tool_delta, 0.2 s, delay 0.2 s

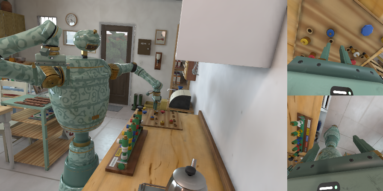R -382 177 759, 0 100 0, -90 0 -43, 110. L 143 509 1499, 0 100 0, -17 0 99, 30. Base. Camera 619, 2 26 97, 100 -8 0

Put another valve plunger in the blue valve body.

R500500500 L473583524500499481500 B500500500
